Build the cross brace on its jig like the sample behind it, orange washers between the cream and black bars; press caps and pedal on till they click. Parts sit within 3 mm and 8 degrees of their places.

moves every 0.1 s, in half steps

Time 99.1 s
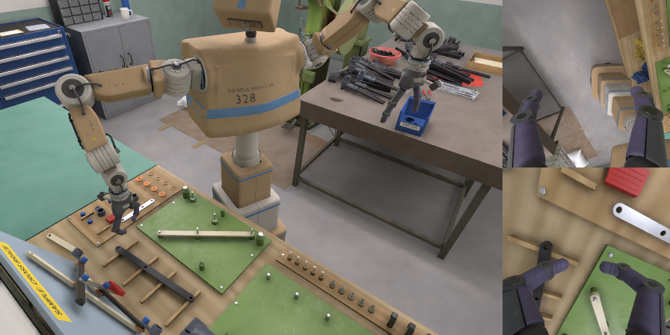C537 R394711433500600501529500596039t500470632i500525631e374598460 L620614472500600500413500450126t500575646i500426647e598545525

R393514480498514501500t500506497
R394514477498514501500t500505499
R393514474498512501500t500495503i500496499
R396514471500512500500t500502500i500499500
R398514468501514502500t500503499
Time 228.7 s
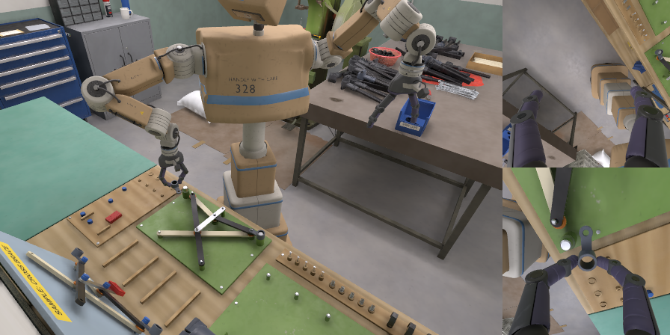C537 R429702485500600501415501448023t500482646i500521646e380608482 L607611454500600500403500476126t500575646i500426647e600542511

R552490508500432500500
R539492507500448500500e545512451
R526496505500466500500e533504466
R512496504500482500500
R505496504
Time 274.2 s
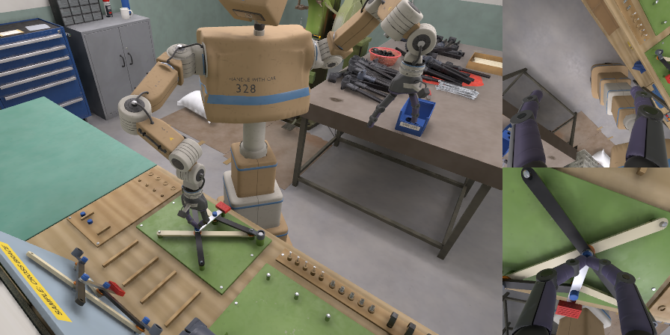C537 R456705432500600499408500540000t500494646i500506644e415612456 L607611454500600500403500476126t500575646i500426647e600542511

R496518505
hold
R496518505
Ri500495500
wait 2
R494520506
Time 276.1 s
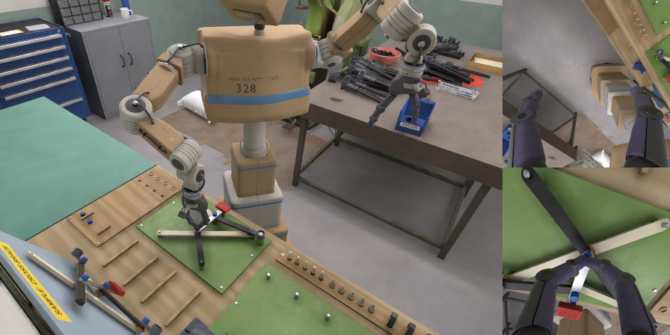C537 R457706432500600499408501540000t500494645i500505643e415612456 L607611454500600500403500476126t500575646i500426647e600542510

hold
R495490503
R488482507502502499500t500500499i500500502
R464482510500510500500t500491500i500509501
R435486516500518500500t500485500i500515501
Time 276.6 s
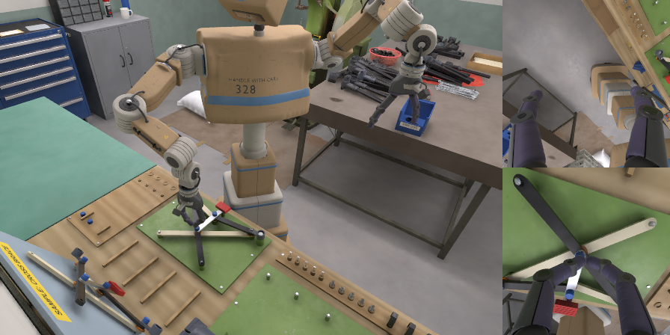C537 R451703433500600500410500544005t500488645i500510645e411611457 L607611453500600500403500476126t500575646i500426647e600542511

R411494519500524500500t500486501i500515501
R395504520500530500500
R388510519500532500500
R388510519500532500500
R389508518501532502500
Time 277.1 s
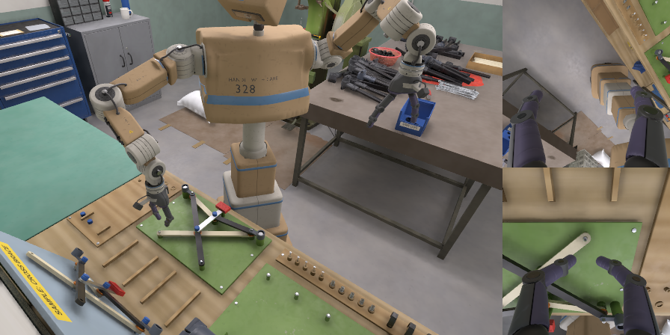C537 R423705438500600500426500567029t500477646i500522646e391609469 L607611454500600500403500476126t500575646i500426647e600542511

R390508520501532502500
R390508520500532500500
R390508520500532500500
R390510520500532500500
R394508518500532500500
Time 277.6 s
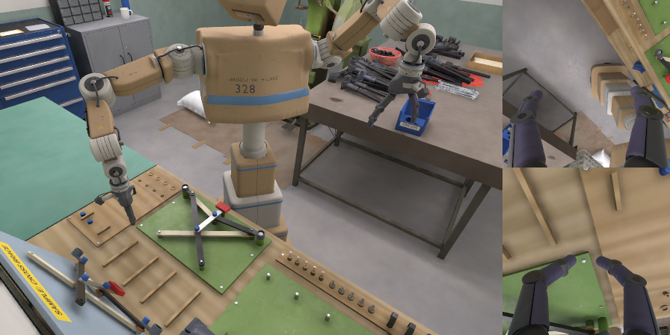C537 R392709442501600501449500586029t500477646i500523646e379606482 L607611454500600500403500476126t500575646i500426647e600542511

R390508520500532500500
R392508519498532501500
R392508519499532503500
R395508520501530502500
R405506518500528500500
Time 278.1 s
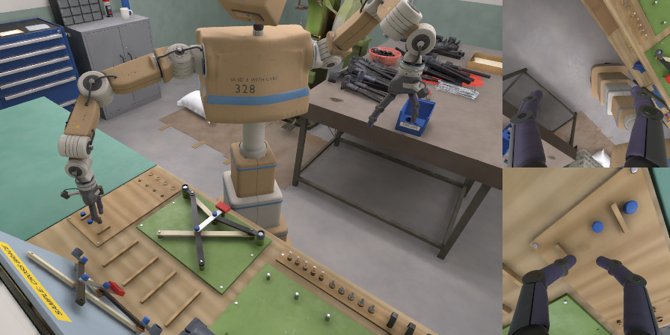C537 R363712447501600501477499597029t500477646i500523646e376607488 L607611454500600500403500476126t500575646i500426647e600542511

R422504515498524501500
R447502509499516503500
R467500508499510503500
R489498505
R498496504
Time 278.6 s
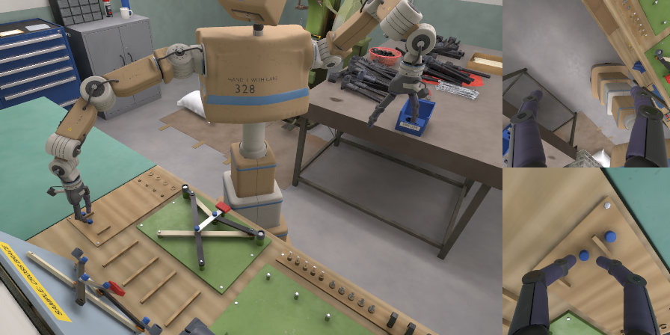C537 R352713449501600501487499599029t500477646i500523646e377610486 L607611454500600500403500476126t500575646i500426647e600542511

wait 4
R504496502
hold
hold
hold
R505500501
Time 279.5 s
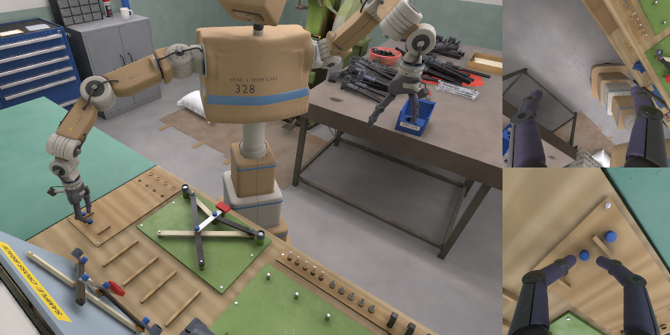C537 R352713448500600501487500599029t500477646i500523646e377610486 L607611454500600500403500476126t500575646i500426647e600542511

R509504499
R509510499
R507514500
R504516502
R502516503498502501500
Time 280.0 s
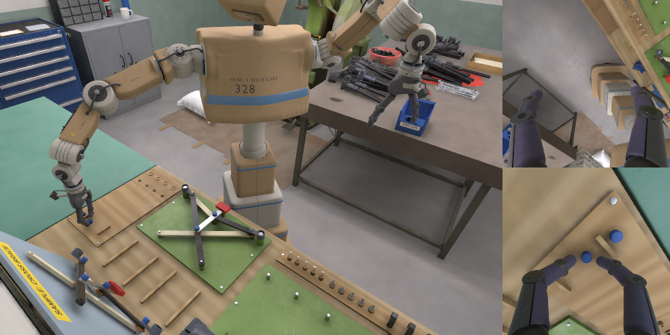C537 R354717448500600501488500599029t500477646i500523646e379612484 L607611454500600500403500476126t500575646i500426647e600542511

R502512503
R502504503
R502500503
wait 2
Rt500505500i500496500
hold
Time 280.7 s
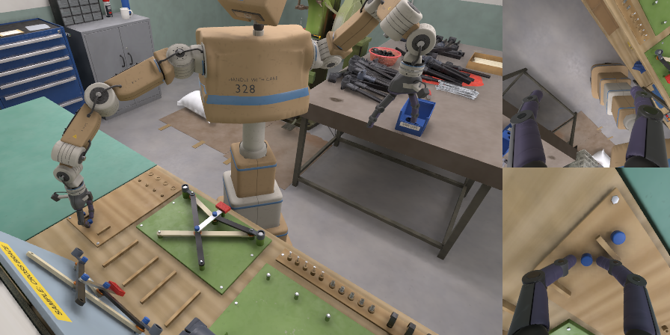C537 R354719448500600500488500599028t500478646i500522646e380614484 L607611454500600500403500476126t500575646i500426647e600542511

Rt500505500i500496500
Rt500505500i500496500
Rt500505500i500496500
Rt500505500i500496500
Rt500506500i500496500
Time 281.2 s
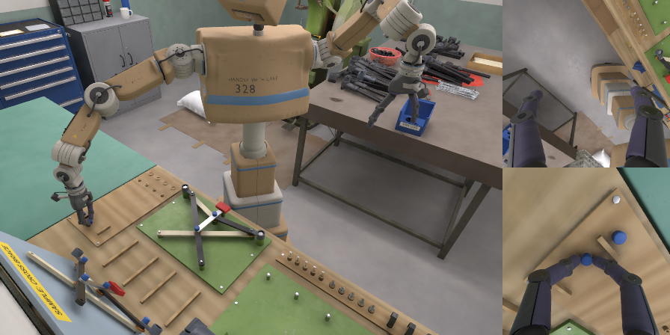C537 R354719447500600499488501599016t500484646i500516647e380614484 L607611454500600500403500476126t500575646i500426647e600542511

Rt500503499i500498499
Rt500505497i500493497
Rt500505497i500492497
R503496505t500506498i500491497
R503488505
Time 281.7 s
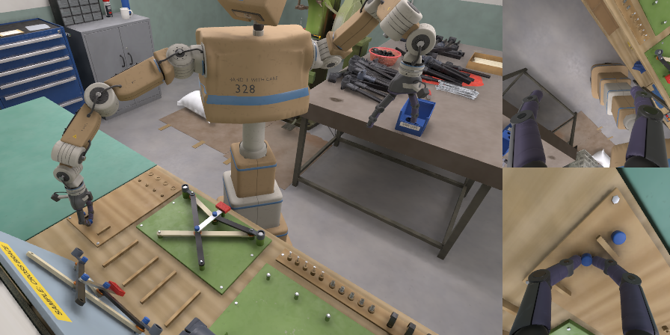C537 R354719448500600500488500599014t500485646i500515646e380614484 L607611454500600500403500476126t500575646i500426647e600542511

R507476503
R517458501
R537446499
R564444498
R587450496
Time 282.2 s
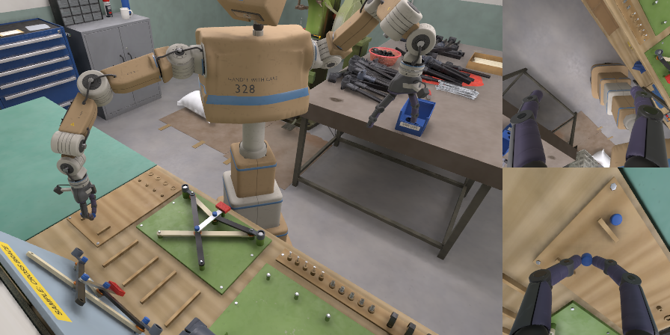C537 R361709447500600500488500599014t500485646i500515646e374605490 L607611454500600500403500476126t500575646i500426647e600542511

R599462493
R605472492
R608480493e510494475
R606486494e516500469
R610488492e522508463
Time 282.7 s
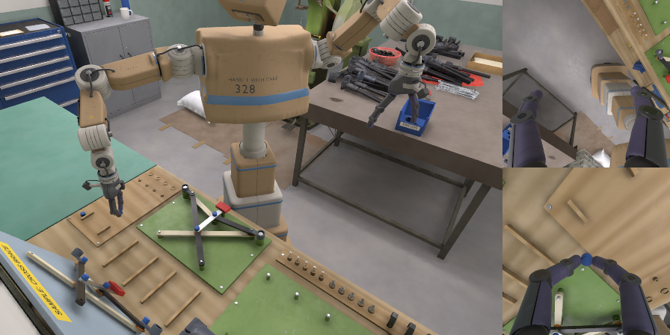C537 R389702444499600499488500599014t500485646i500515646e375602488 L607611454500600500403500476126t500575646i500426647e600542511

R608492493e529518456
R608492493
R610496492
R608496493
R608496493502498499500
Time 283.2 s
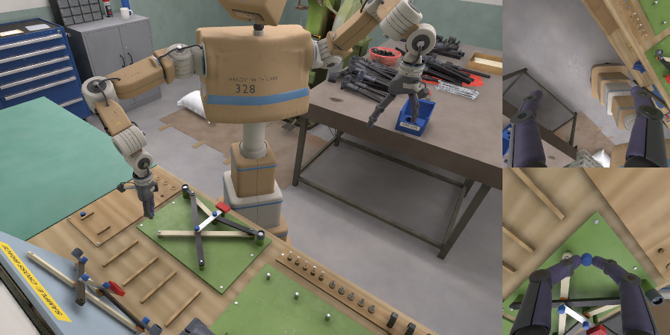C537 R418701442500600500488500599014t500485646i500515646e385607475 L607611454500600500403500476126t500575646i500426647e600542511

R607496491
R610498492e573506439
R611498493e581490437
R608496493e587492442
R606496494e590500452
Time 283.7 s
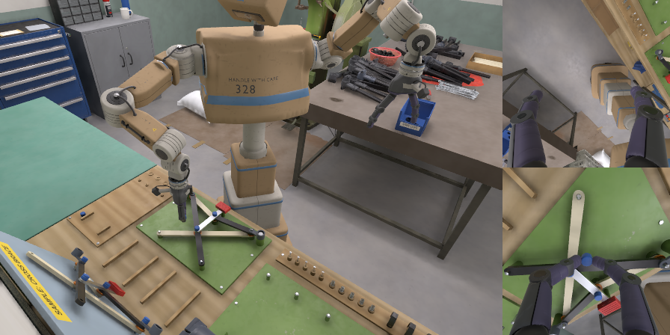C537 R447701439500600500487500599014t500485646i500515646e404608460 L607611454500600500403500476126t500575646i500426647e600542511

R608496493e596494458
R605496492e600494465
R607496491
R606498494
R608498493
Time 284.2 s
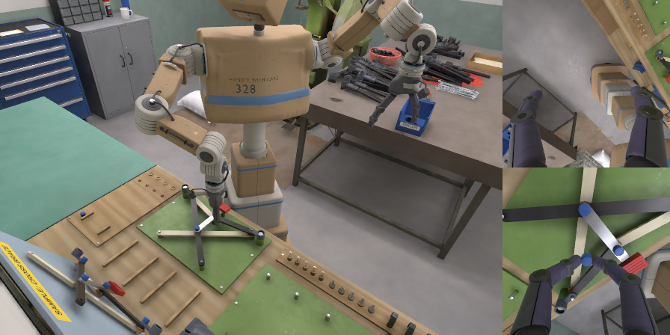C537 R476701436500600501487499599014t500485646i500515646e431608451 L607611454500600500403500476126t500575646i500426647e600542511

R605496492
R604498493
R590502494497500499500
R571506497
R544508499
